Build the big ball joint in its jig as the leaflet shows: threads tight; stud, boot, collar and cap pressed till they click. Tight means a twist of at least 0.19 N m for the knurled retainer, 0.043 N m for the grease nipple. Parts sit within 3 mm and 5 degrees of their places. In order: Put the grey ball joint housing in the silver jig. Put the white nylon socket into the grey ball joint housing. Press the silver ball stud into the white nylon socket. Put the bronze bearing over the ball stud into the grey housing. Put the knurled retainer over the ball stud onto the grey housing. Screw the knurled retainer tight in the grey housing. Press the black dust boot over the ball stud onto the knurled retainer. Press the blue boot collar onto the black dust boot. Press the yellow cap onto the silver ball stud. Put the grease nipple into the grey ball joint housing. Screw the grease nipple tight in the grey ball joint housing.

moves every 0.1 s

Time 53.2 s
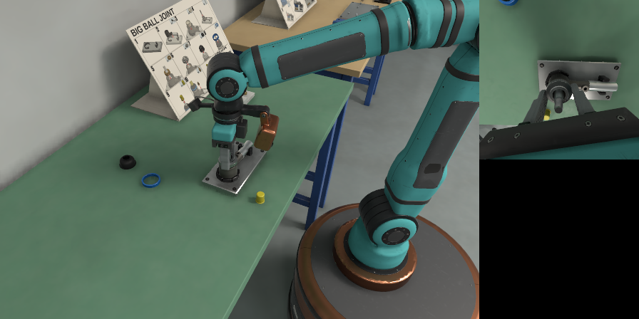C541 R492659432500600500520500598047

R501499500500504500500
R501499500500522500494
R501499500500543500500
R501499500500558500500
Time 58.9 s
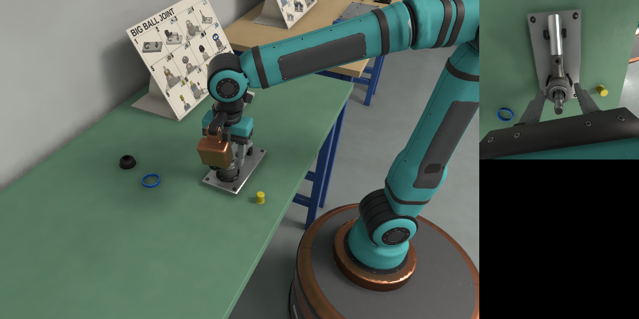C541 R492659432500600500598500480057

R501499500500436500500
R501499500500437500500
R501499500500437500500
R501499500500437500500
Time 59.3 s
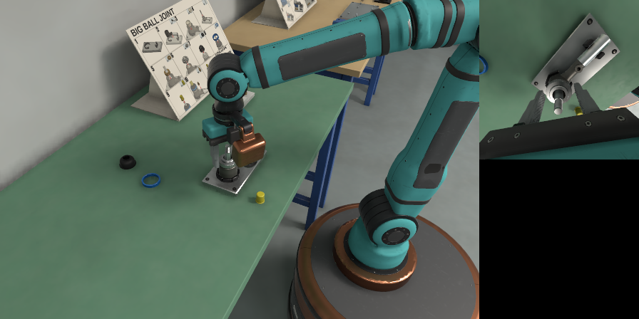C541 R492659432500600500583500556057

R501498500500436500500
R501498500501440500500
R501499500501459500500
R501499500500480500500
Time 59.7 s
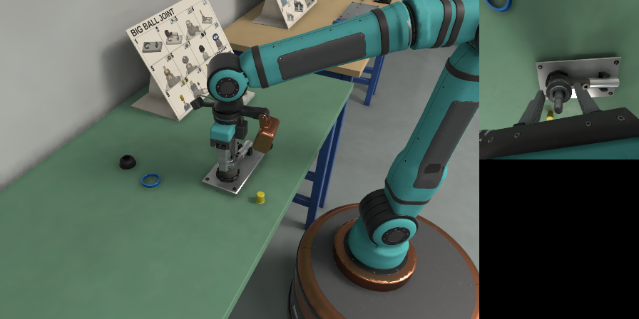C541 R492659432500600500525500597057

hold
R501499500500500500485
hold
hold
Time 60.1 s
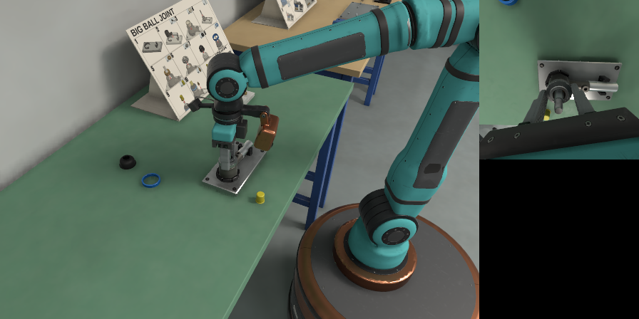C541 R492659432500600500520500598047

hold
R501499500500504500500
R501499500500522500494
R501499500500543500500
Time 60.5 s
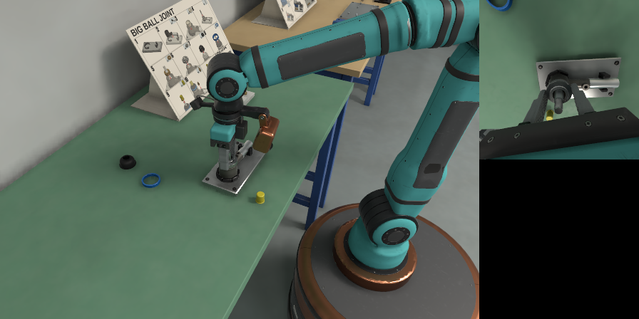C541 R492659432500600500535500594046

R501499500500558500500
R501499500500563500500
R501499500500563500500
R501499500500563500500
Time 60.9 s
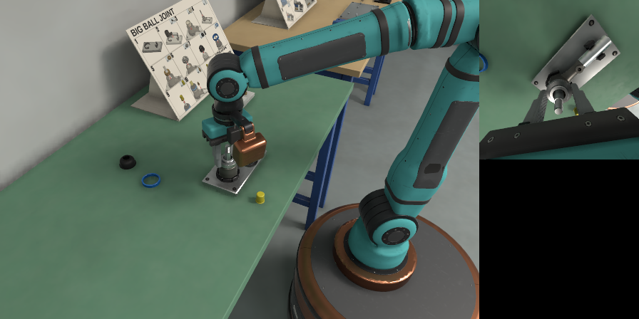C541 R492659432500600500591500542046

R501499500500563500500
R501499500500564500500
R501499500499564500500
R501499500499564500500
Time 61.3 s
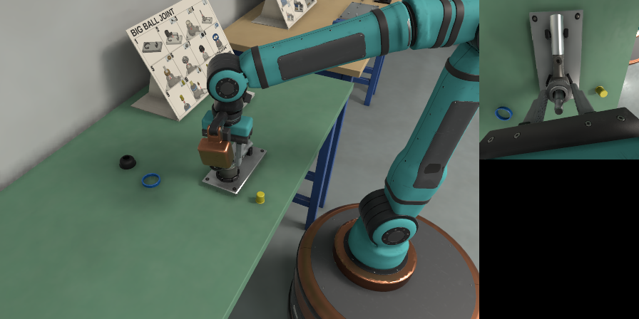C541 R492659432500600500593500463046

R501499500500563500500
R501499500500563500500
R501499500500563500500
R501499500500564500500
